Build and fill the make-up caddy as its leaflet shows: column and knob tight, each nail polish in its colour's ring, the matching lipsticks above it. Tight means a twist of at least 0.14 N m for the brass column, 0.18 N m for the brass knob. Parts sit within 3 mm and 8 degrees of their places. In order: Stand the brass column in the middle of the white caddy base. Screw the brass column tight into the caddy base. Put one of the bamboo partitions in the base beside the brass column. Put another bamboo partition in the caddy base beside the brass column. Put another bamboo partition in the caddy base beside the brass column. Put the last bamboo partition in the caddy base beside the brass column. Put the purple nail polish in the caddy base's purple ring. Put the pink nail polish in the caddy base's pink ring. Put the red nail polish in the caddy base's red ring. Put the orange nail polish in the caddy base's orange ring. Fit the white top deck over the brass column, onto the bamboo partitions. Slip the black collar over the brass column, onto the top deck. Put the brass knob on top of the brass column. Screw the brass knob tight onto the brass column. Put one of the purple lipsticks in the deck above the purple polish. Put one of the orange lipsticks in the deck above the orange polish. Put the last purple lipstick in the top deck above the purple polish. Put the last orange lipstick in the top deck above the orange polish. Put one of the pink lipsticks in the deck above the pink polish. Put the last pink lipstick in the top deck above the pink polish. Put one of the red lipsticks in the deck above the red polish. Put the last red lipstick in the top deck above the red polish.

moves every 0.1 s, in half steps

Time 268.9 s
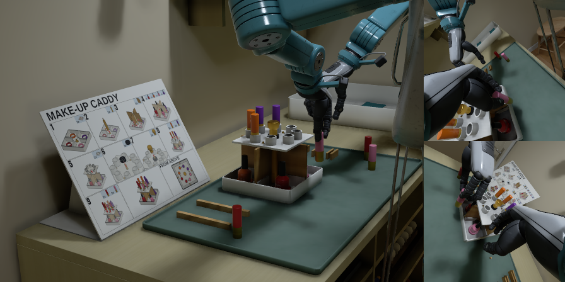C517 R573603623499600499401499484032t515523625i524571626m506571626e646527675 L562605589500600501460500408013t515468625i525442625m507439625e520530508

R617556547500522497500 L478390561499490499500
R617556547501520499500 L464418593500486500500
R614558544501520499500 L455452613500482500500
R605558542501520499500 L453480614500482500500
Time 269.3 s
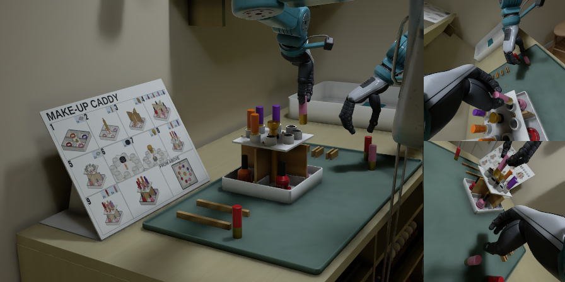C517 R601617634500600500400500502032t515523625i524571626m506571626e672531674 L554587610500600500471500404013t515468625i525442625m507439625e520519520

R568548527500512500500 L466506581500486500500e522506564
R531536512500506500500 L483522540e513508532
R508520503 L492518512501496501500
L497508503
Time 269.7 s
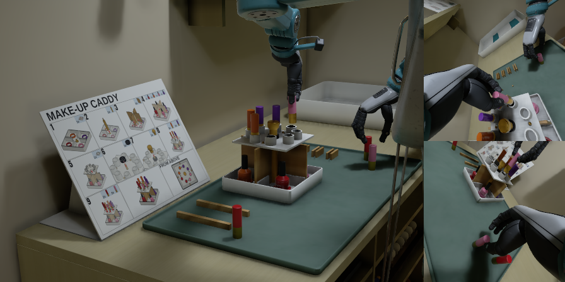C517 R608623637500600500400500507032t515523625i524571626m506571626e679532672 L550589618500600500476500403013t515468625i525442625m507439625e523520529

hold
hold
R500500500
hold
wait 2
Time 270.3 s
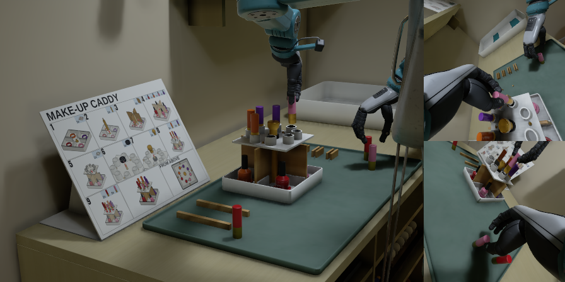C517 R608623637500600500400500507032t515523625i524571626m506571626e679532672 L550590618500600500476500403013t515468625i525442625m507439625e523520529

R500516500t501507500i500494500m500494500 L500504500498500504500
R500530500 L500510500495500507500
R500532500i500494500m500494500e483514499 L501510501
R500522500t500505500i499493500m500494500e486510499 L500508503
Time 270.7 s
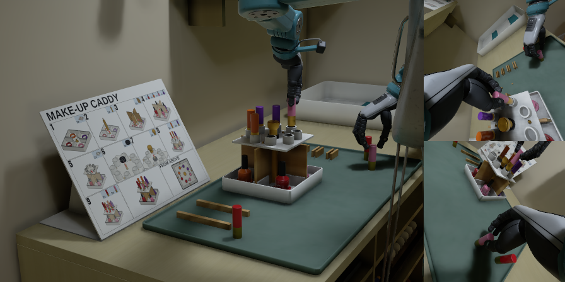C517 R608627637500600500400500507022t515529625i524566626m506566626e677534672 L550591618497600498476497403013t515468625i525442625m507439625e523520531

R500512500t500504500i500494500m500494500 L500510500
Rt500505500i500493500m500494500 L501510499
Rt500500499i500497500
R500500500t500505499i499497499m500498499 L500502500
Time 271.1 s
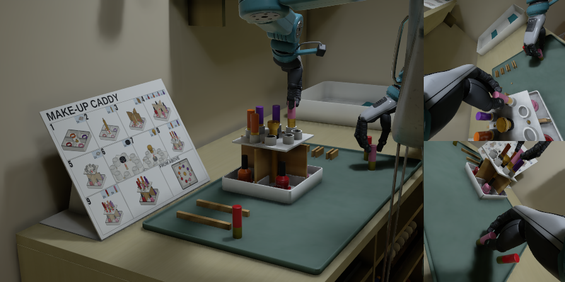C517 R608629637500600500400500507014t515531625i524560626m506560626e676535671 L550593618497600498477497403013t515468625i525442625m507439625e523521531

Rt500507497m500498498
Rt501509498i499497499
Rm500497499
hold
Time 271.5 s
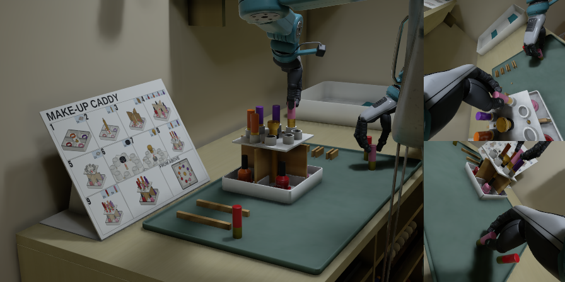C517 R608629637500600500400500507013t515532624i524560626m506560626e676535671 L550593618497600498476497403013t515468625i525442625m507439625e523521531

hold
hold
hold
L500502500t502494498i499503499
L500512500t501497499i499501499m500501499
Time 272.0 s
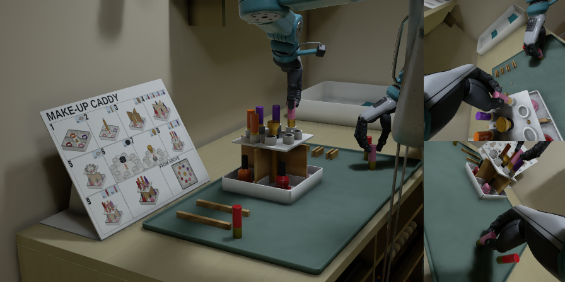C517 R608629637500600500400500507013t515532624i524560626m506560626e676535671 L550593618497600498477497403013t515468625i524441625m507439625e523521531

L500520500t500501500i500499500m500499500
L500518500
R500498500 L500510500t500502500i500499500m500498500
R500482500 L500504500t500502500i500498500m500497500
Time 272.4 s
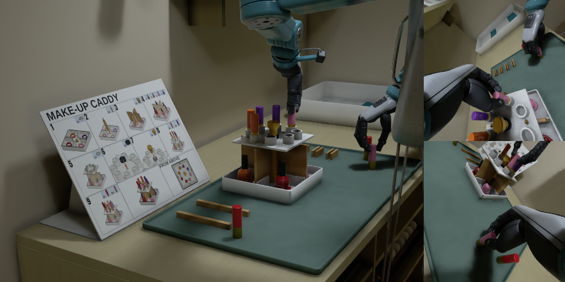C517 R608629637500600500400500507013t515532624i524560626m506560626e676535671 L550596618497600498476497403017t515470625i524440625m507437625e524524531

R494460497500498500500 L500500500t500503500i500497500m500496500
R471426486500494500500 L500486500t500507500i500490500m500492500
R444398472500490500500 L497466497m500494500
R426390462500488500500 L487440480500494500500
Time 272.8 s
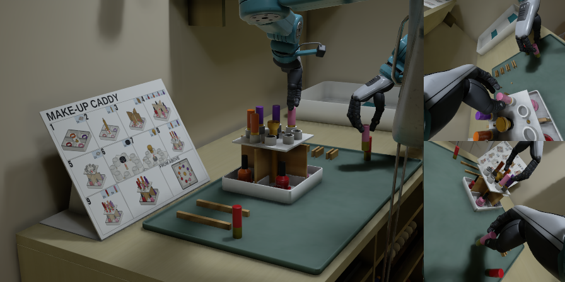C517 R600611633499600500400499502013t515532624i524560626m506560626e675529673 L550592617497600498477497403031t515476625i524431625m507430625e523522531

R415394456500486500500e426472520 L478430458501488501500t500501500
R407402450500482500500e399470517 L463472425503478500500
R400412448501482499500 L450526399501468499500
R390430444500480500500 L443554386500464497500i499500500
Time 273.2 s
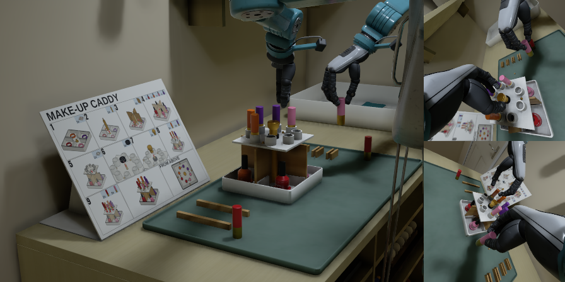C517 R579591622500600501401500489013t515532624i524560626m506560626e655523676 L541589600497600499496499400032t515477625i524430625m507429625e518519514

R382450440500480500500 L442556385500464497500e496532381
R381478439500480500500 L442556385501464499500e507528384
R388500441499480501500 L443556386501466499500
R420514457499486501500t500506498i499495498m500496498 L443556386500466500500
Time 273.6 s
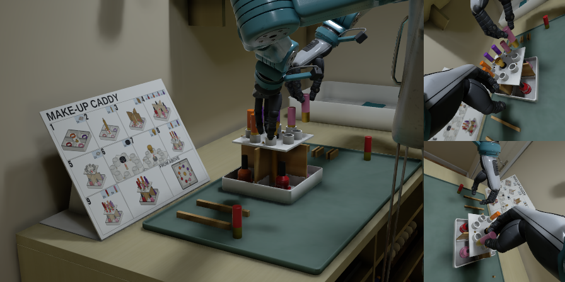C517 R555587609500600500403500474013t515532624i524560626m506560626e627520670 L529601575499600500522500403032t515477625i523430625m507429625e520525488

R458520479499492501500 L442554387500464500500
R485516495 L445554388500464500500
L445556388501464499500
L443558389501466499500e535500432
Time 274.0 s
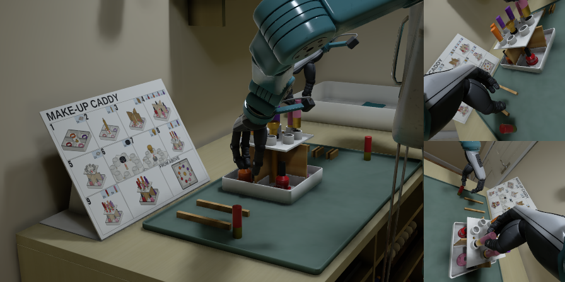C517 R551590607500600500404500472013t515531624i524559625m506560625e622522667 L517613550499600500548501412032t515477625i523430625m507429625e528529467

L447556399500468500500
L466548434499478499500
L484536468499490499500
L495520491
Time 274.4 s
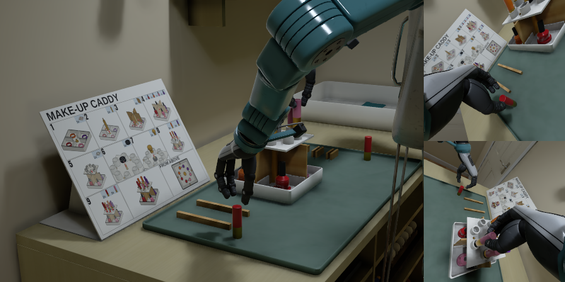C517 R551590608500600500404500472013t515531624i524559625m506560625e622522667 L511622538500600500559500419032t515477625i523430625m507429625e532530460

hold
hold
hold
hold
R500506500 L500516500t500493500i500504500m500505500
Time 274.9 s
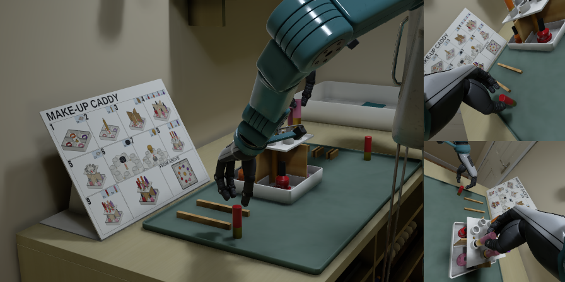C517 R551590608500600500404500472013t515531624i524559625m506560625e622522667 L511623538500600500559500419032t515477625i523430625m507429625e532530460

R503510500499500501500 L500532500
R501510499 L500532500t500493500i500504500m500505500
R500508500t502507499i500497499m500497499 L500522500t500494500i500504500m500505500
R500508500e499498499 L501512501501500501500t500494500i500504500m500505500
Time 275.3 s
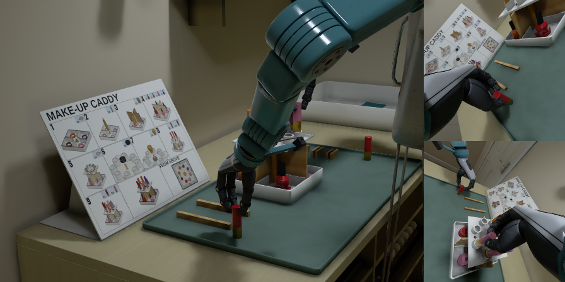C517 R552592608499600499404499472013t515531625i524559626m506560625e623524667 L511629538500600500559500419018t515468625i523435625m507436626e532534462

R500510500 Lt500494500i500504500m500505500
Lt500499499i500505500m500501499
Li500505500m500500499
Lt500494498i500501500m500503499
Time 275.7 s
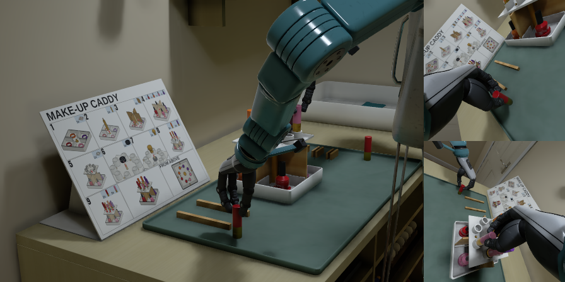C517 R552593608499600499404499472013t516532625i524560626m506560625e623524667 L511629538500600500559500419015t515468625i524439626m507437625e533535462

Lt501491498
hold
Lt500493499i500501499
Lt500495499i499502499m500504499
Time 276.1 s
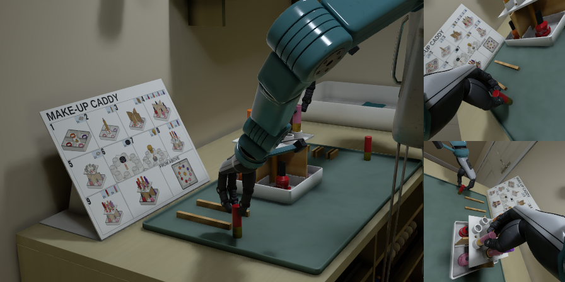C517 R552593608499600499404499472013t516532625i524560626m506560626e623524667 L511629538500600500559500419013t515466625i524437626m507437626e533535462

R500502500t500505499i499497499m500498499 L500498500
R500512500t500502500i500499500m500499500 L500482500
R500520500t500499500i500501500m500501500 L501460504
R501518499t500499500i500502500m500502500 L510426529500510500500
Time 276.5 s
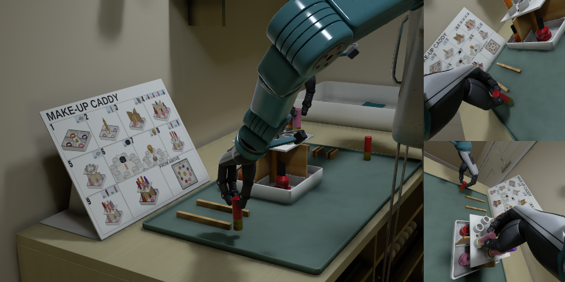C517 R552596607499600499404499472015t516530625i525560626m507561626e623526666 L511623539500600500558500419014t515466625i523437625m507437626e533532461

R500510500t500498500i500502500m500502500 L523398557500520500500
Rt500498500i500503500m500503500 L534388578500526500500t500494498m499504498
Rt500495500i500506500m500506500 L538394588499530499500t500493498i500503499e467460538
R500488500t500493500i500508500m500508500 L540402596499534499500i500504499e461464558
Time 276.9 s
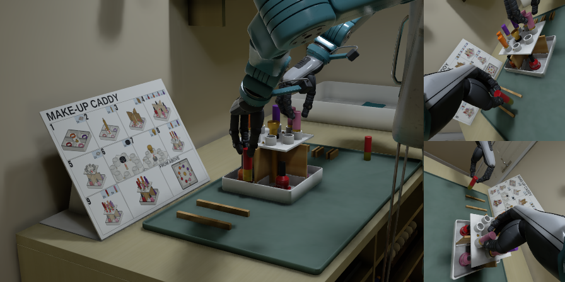C517 R552597607499600499404499472023t516527625i524565626m507565626e623526666 L518600556500600500541500409013t515465625i524436626m506439625e528524465

R503472503 L543412602500536500500e460468575
R518448516500506500500t500497500i499504500 L548432614500538500500e460474595
R538436533499514499500t500500499 L552452621500542500500e463476613
R564470555499522499500 L553478625501542499500
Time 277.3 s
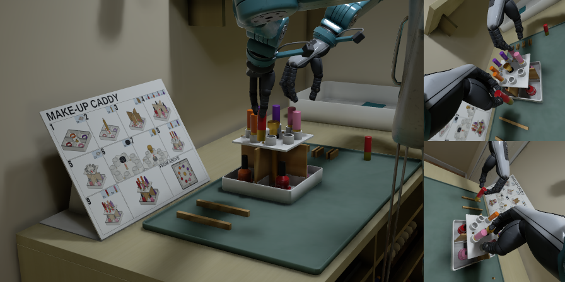C517 R557586612499600499402499479032t516523625i524570626m507570626e628521670 L528587581499600500511500401012t514465625i524436626m506440625e519518485

R585516571500528500500 L551498619501540499500
R593542577500532500500t499500500e611520525 L536514583500528500500
R593548577501532499500e611514517 L520520545501516501500
R592550573501530499500 L506514516
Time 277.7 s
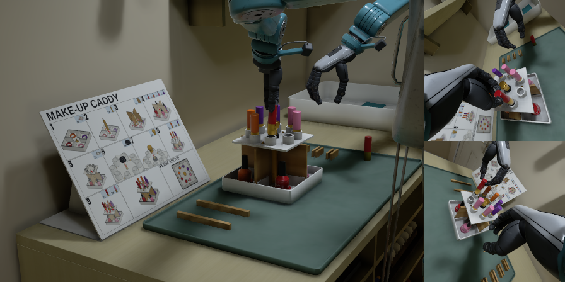C517 R577594629499600499400499502032t515523624i524571626m507570626e651524676 L535589597500600500493500400012t514465625i524436626m506440625e517518505

R591550574500530497500
R591550577500532497500 Lt502494499i499505499
R591552577501532499500
R589554576501530499500
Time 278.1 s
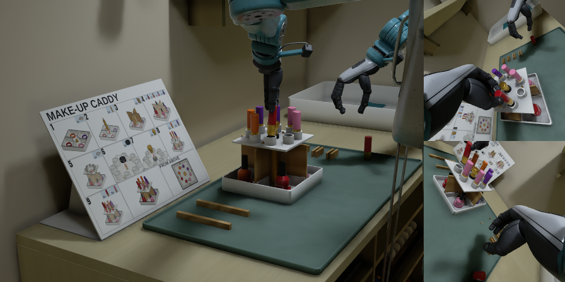C517 R597606646500600500403500525032t515523624i524571626m507570626e674525675 L535589597499600501493501400012t515465625i524436626m506440625e517519505

R584558570501528499500 Lt501495499i499504499m500501500
R569566556500524500500
R549570541500516500500 L500502500
R526556522501508499500e492514500
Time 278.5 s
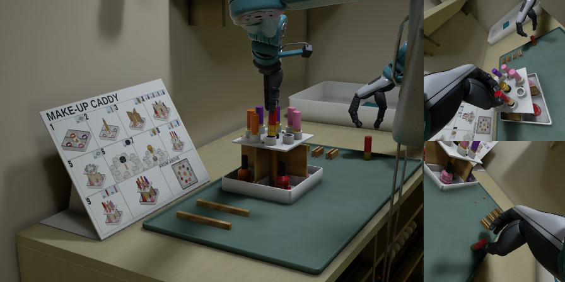C517 R610620657500600500408500539032t515523624i524571626m507570626e685525672 L535590597499600501493501400012t515466625i524436626m506440625e517519505

R508536506
R501516501
R500506500
hold
hold
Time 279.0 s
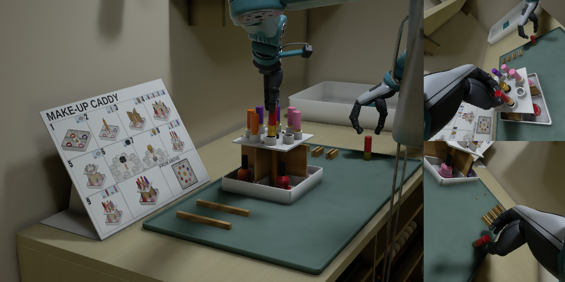C517 R610623658500600500408500540032t515523624i524571626m507570626e683527672 L535590597499600501493501400012t515466625i524436626m506440625e517519505

hold
R500516500499502501500t500505500i500494500m500494500 L493502498499500493500
R500530500 L487504498498500489500
R500532500t500505500i500493500m500494500 L489508500
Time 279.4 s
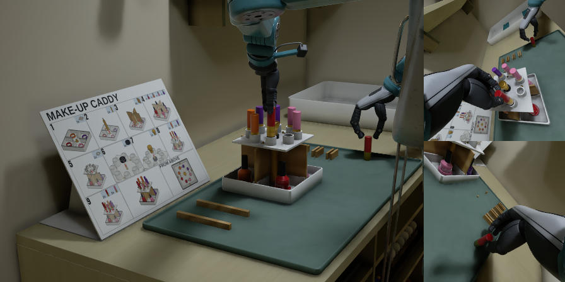C517 R610627658500600500409500541023t515527624i524566626m507565626e681529672 L533590596504600500493500400012t515466625i524436626m506440625e517519505

R499524499t500505500i500493500m500494500 L497508500500500497500
R500512500t500504500i500494500m500494500 L501508499
Rt500504500i500493499m500494499 L500508500
Rt500500499i500493499m500498499 L500506500
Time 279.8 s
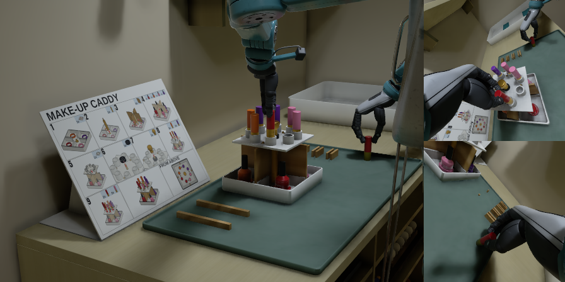C517 R610629658500600500409500541014t515530625i524559626m507560626e680531672 L533592596505600500493500400012t515466625i524436626m506440625e518520505

Rt500503499i500498499m500498499
Rt501508498i500498499m500497499
Rt501507499i499500499
Rm500498499
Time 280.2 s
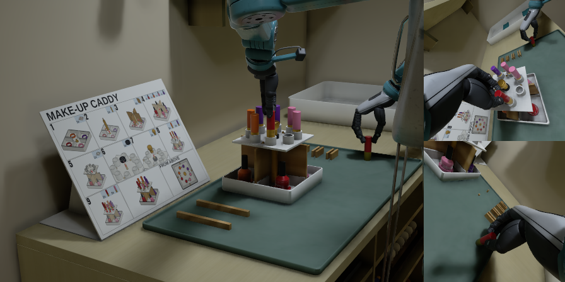C517 R610629658500600500409500541014t515531624i524559625m507560626e680531672 L533592596505600500493500400012t515466625i524436626m506440625e518520505

Ri499498500
R500498500 L500502500t501496499i499503499
R500486500 L500512500t500499500i500501500m500501500
R499468499 L500522500t500501500i500499500m500499500
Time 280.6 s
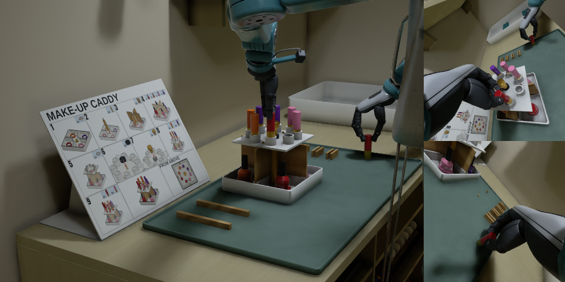C517 R610628658500600500409500541014t515531625i524559626m507560626e681530672 L533593596505600500493500400013t515466625i524436626m506440625e518521506

R486434488500502500500 L500518500t500501500i500499500m500498500
R468408475500506500500 L500510500t500502500i500498500m500497500
R447406454500512500500i500497499m499497499 Lt500503500i500497500m500497500
R430420437500516500500e433510516 L500500500t500507500i500495500m500494500
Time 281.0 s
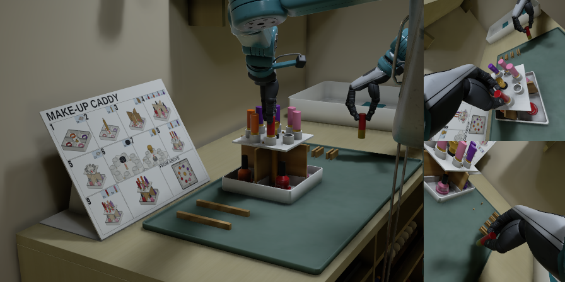C517 R604611652499600500411499545014t515531625i524559626m507560626e681526673 L534596596505600500493500400018t515468625i524434626m506437625e518522506

R419432428500518500500e396524517 L499486501t500511499i500491499m500490500
R415438426501520499500t500506499m500497499 L499470496i500494499m500493500
R415438423501520499500i499497499 L494446473500494500500i500498499e494464464
R415438423500518500500 L489426444500488503500t500502500i500501500
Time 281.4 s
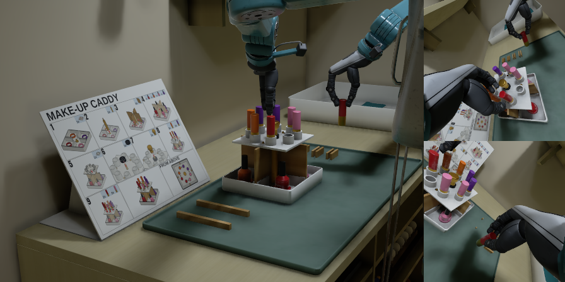C517 R584595634499600500419500559013t515531625i524559626m506560626e655532674 L533587593505600500496500400035t515478624i524427625m506429625e517518503

R415440423500520500500 L484434412498484504500
R415440423500520500500e353510453 L479452389498480504500
R415438423500520500500e358498441 L478472379500476503500
R412438423500518500500e365476434 L479486383500476503500
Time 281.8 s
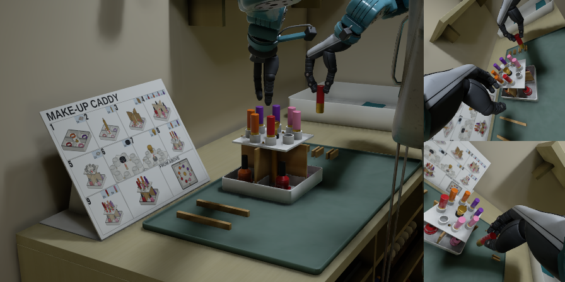C517 R565582617500600499429500570013t515531625i524559626m506560626e624534665 L528578569501600501512501401035t515479625i524428625m506429625e521512478

R414442422500518500500e370444427 L484494409497482503500
R415452423500518500500e381420419 L490498439499490501500
R425490433500518500500e407436417 L494502470499494501500
R438530445501514501500e438480427
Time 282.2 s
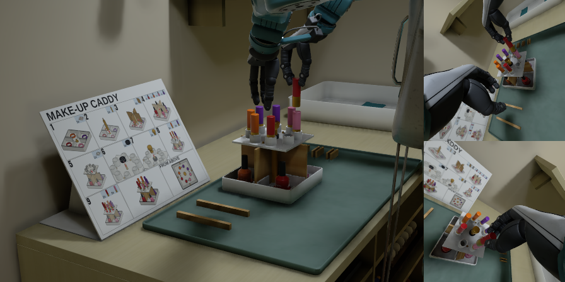C517 R548576601500600500439500579013t515531625i524559626m506560626e600521648 L526578558500600500520500402035t515479625i524428625m506429625e527512464

R463558469501508501500e469520452
R486568488499502501500e492536477
R499556499 L501498501
R501536501
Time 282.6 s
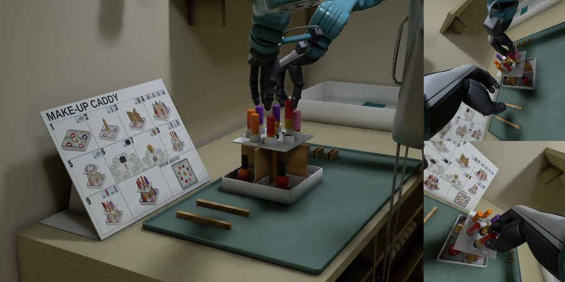C517 R545588598500600500441500581013t515531625i524559626m506560626e596526640 L527578558500600500520500402035t515479625i524428625m506429625e527512464

R500518500
hold
hold
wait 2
R500506500497500500500
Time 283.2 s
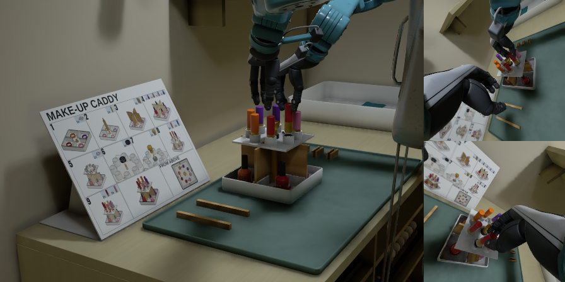C517 R545590598499600500441500580013t515531625i524559626m506560626e596528640 L527577558500600500520500402035t515479625i524428625m506429625e527512464

R499510501
R500510503497502500500
R500510500
R500508500
